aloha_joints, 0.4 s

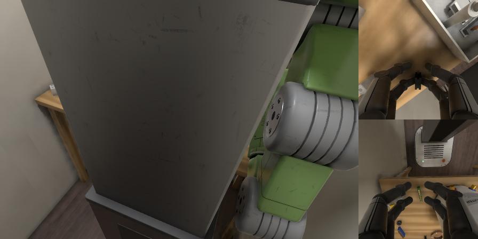R joints -3 -56 29 138 123 144 37, 194 -190 919, 0 0 -100, 0 100 0, 25, tips 19 -21 146, 18 20 147, -18 20 147, -18 -20 147. L joints 59 -9 19 90 136 125 122, 255 494 797, 0 0 -100, -71 -70 0, 24, tips 18 20 146, 18 -20 147, -18 -12 145, -18 12 145. Torso joints 769. Base. Camera -314 -91 1442, 70 20 -68, 35 -93 8
[1.036, -0.165, 0.338, 1.579, 2.377, 2.178, 2.122, 0.19, 0.018, 0.020, 0.146, 0.018, -0.020, 0.147, -0.018, -0.012, 0.145, -0.018, 0.012, 0.145, -0.059, -0.979, 0.501, 2.413, 2.152, 2.510, 0.640, 0.20, 0.019, -0.021, 0.146, 0.018, 0.020, 0.147, -0.018, 0.020, 0.147, -0.018, -0.020, 0.147, 0.769, 0.000, 0.000, 0.000]

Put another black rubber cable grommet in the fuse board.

[1.034, -0.181, 0.377, 1.601, 2.332, 2.250, 2.078, 0.19, 0.018, 0.020, 0.146, 0.018, -0.020, 0.147, -0.018, 0.005, 0.138, -0.018, -0.004, 0.139, -0.058, -0.979, 0.501, 2.413, 2.153, 2.510, 0.640, 0.20, 0.019, -0.021, 0.146, 0.018, 0.020, 0.147, -0.018, 0.020, 0.146, -0.018, -0.020, 0.147, 0.769, 0.000, 0.000, 0.000]
